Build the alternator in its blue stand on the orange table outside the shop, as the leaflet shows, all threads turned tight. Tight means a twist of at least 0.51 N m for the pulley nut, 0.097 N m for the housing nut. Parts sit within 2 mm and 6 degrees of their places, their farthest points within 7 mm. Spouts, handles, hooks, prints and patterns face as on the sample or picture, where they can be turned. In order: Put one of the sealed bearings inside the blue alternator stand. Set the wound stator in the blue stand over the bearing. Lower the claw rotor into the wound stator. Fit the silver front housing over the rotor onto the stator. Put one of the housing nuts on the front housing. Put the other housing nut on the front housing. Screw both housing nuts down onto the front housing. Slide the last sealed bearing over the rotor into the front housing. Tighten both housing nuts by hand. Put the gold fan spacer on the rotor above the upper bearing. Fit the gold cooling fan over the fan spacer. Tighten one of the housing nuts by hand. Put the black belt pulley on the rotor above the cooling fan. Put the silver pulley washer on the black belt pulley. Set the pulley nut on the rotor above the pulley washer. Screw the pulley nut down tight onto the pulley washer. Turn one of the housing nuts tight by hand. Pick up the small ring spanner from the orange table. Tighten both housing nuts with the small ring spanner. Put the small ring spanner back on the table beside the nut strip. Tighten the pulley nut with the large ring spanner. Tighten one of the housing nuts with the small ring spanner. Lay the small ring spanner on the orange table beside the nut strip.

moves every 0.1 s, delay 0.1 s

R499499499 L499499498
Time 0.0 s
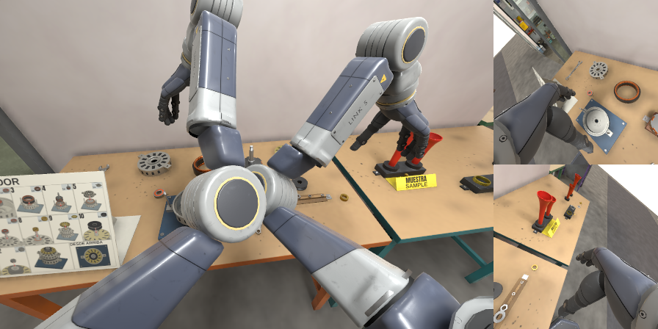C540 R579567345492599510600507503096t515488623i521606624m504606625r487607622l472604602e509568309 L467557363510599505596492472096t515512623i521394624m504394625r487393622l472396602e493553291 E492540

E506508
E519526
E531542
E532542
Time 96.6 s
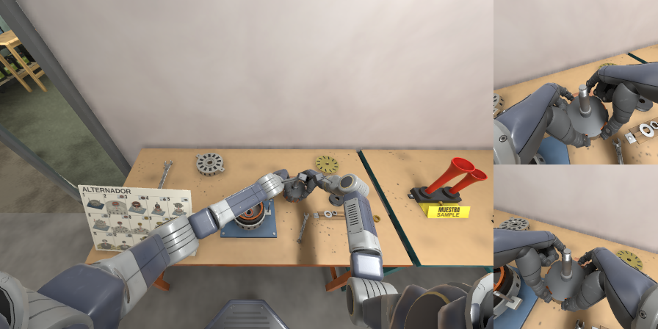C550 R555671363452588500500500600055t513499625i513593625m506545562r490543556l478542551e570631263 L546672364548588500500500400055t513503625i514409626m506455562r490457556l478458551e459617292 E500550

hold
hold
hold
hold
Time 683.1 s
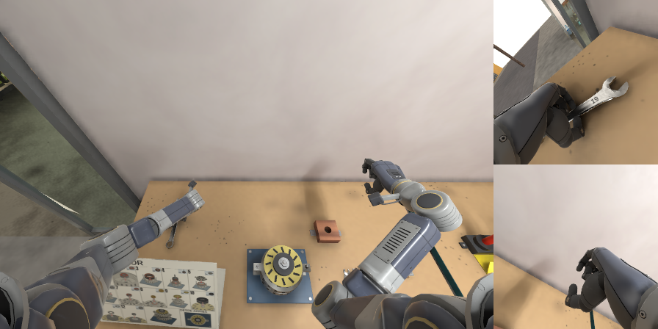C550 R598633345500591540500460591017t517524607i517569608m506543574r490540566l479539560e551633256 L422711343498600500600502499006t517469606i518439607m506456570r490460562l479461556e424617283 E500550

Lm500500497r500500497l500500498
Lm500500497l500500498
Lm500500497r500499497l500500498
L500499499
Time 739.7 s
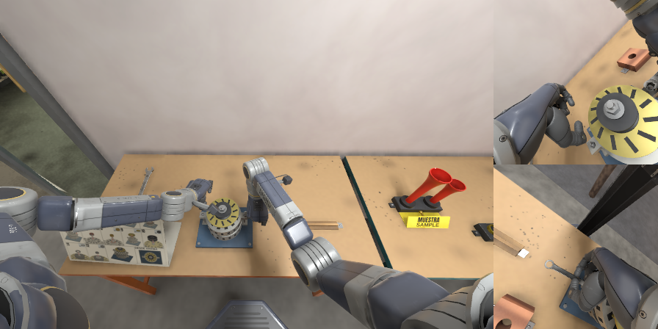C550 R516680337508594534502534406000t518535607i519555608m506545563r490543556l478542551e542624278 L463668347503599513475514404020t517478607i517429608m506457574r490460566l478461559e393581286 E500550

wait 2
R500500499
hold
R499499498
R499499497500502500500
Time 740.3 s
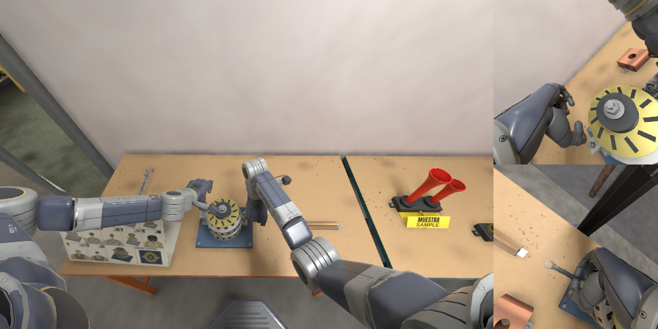C550 R516680336508594534502534406000t518535607i519555608m506545563r490543556l478542551e541624278 L463668347503599513475514404020t517478607i517429608m506457574r490460566l478461559e393581286 E500550

R500500495500505500500
R501500494500508500500
R501499494500509500500
R501499494500508500500
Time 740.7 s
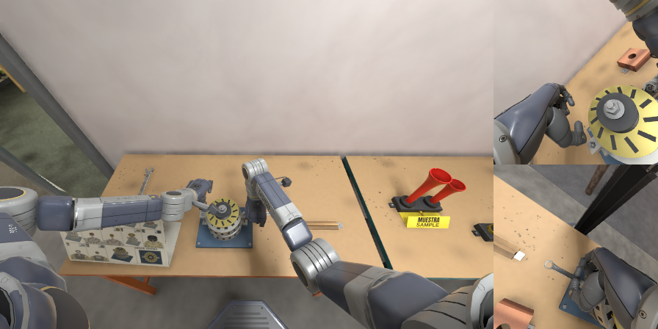C550 R515680335510594533495534406000t518535607i519555608m506545563r490543556l478542551e541625277 L463668347503599513475514404020t517478607i517429608m506457574r490460566l478461559e393581286 E500550

R501499495500505500500
hold
hold
hold
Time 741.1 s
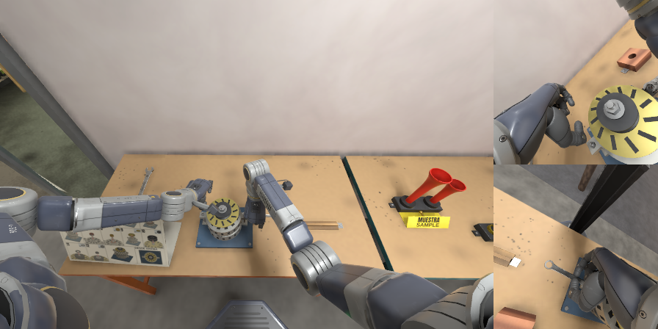C550 R515680334513594532488534407000t518535607i519555608m506545563r490543556l478542551e541625276 L463668347503599513475514404020t517478607i517429608m506457574r490460566l478461559e393581286 E500550

R500500496500504500500
R500500494501507500500
R500499494501508501500
R500499494500508501500
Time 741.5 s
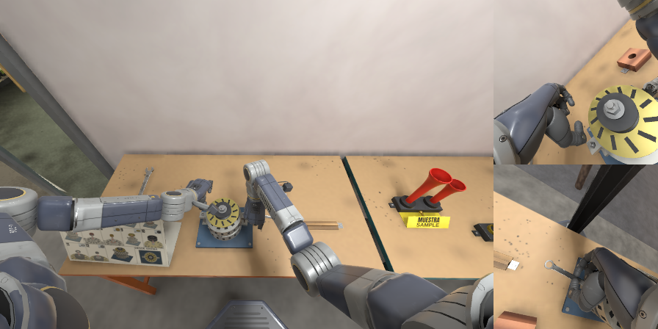C550 R515680333515594532483534407000t518535607i519555608m506545563r490543556l478542551e541626275 L463668346503599513475514404020t517478607i517429608m506457574r490460566l478461559e393581286 E500550

R500499495500505500500
hold
R501499499
hold
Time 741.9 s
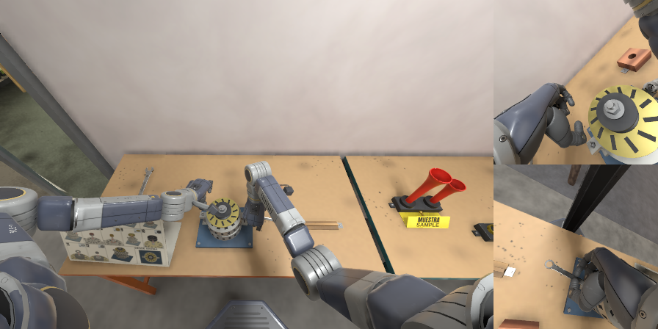C550 R515680331517594531476534409000t518535607i519555608m506545563r490543556l478542551e542626274 L463668347503599513475514404020t517478607i517429608m506457574r490460566l478461559e393581286 E500550

hold
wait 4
R501499498500502500500
R500499497500505500500
R500499496500506500500
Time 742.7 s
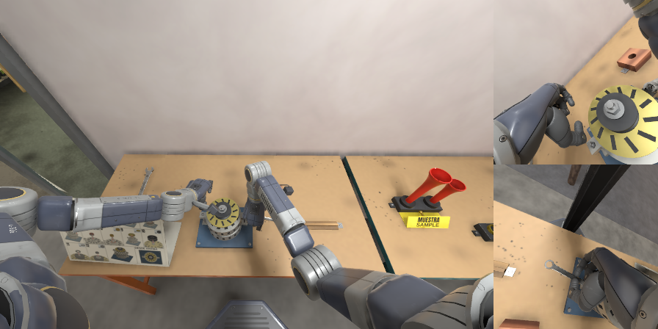C550 R515680332517594530475534409000t518535607i519555608m506545563r490543556l478542551e542626274 L463668347503599513475514404020t517478607i517429608m506457574r490460566l478461559e393581286 E500550

R500500495500505500500
R500500496500503500500
hold
hold
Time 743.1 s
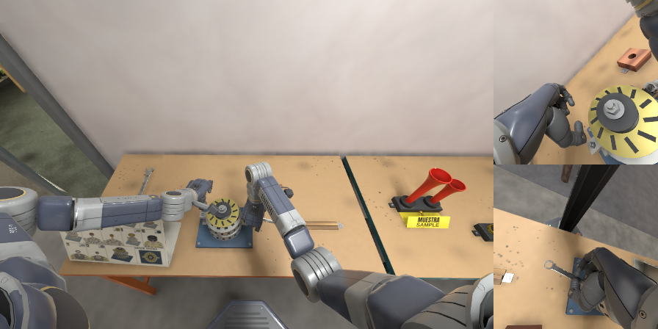C550 R515680330520594529469534411000t518535607i519555608m506545563r490543556l478542551e541627273 L463668347503599513475514404020t517478607i517429608m506457574r490460566l478461559e392581286 E500550

R500499497500504501500
R499499495500507501500
R500499495500505500500
hold
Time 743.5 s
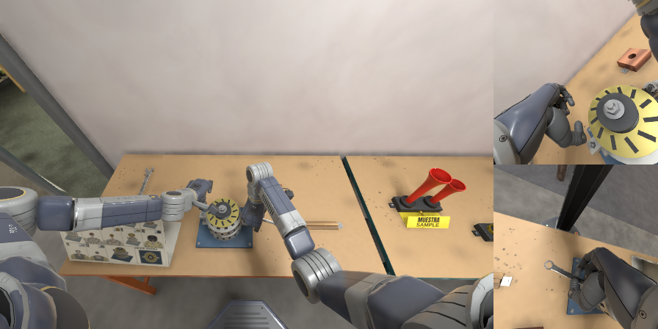C550 R515680330520594528464534413000t518535607i519555608m506545563r490543556l478542551e541627272 L463668347503599513475514404020t517478607i517429608m506457574r490460566l478461559e392581286 E500550

hold
hold
R500499498500502500500
R500499497500504500500
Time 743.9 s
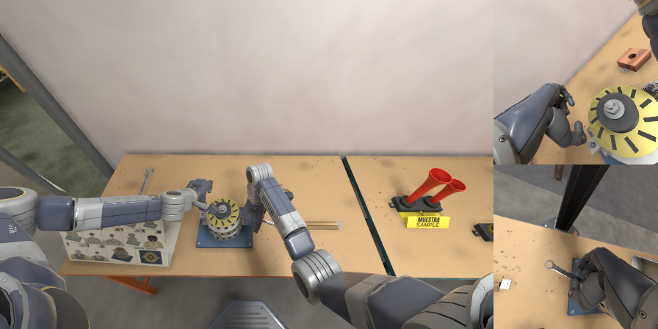C550 R515680329521594527463534413000t518535607i519555608m506545563r490543556l478542551e542627272 L463668347503599513475514404020t517478607i517429608m506457574r490460566l478461559e393581286 E500550

R500499497
hold
hold
hold
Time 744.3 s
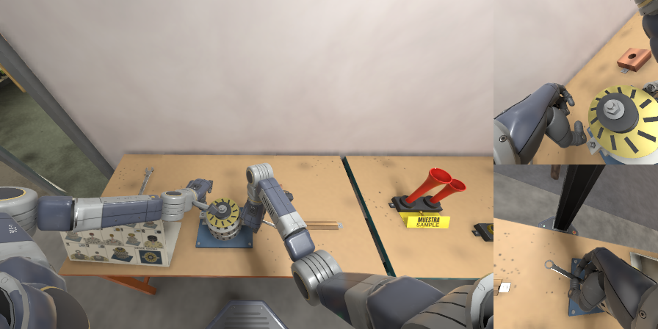C550 R514680329522594526460534415000t518535607i519555608m506545563r490543556l478542551e541627272 L463668347503599513475514404020t517478607i517429608m506457574r490460566l478461559e392581286 E500550

hold
R501500498501501500500
R500500497501503500500
R500499497500504500500
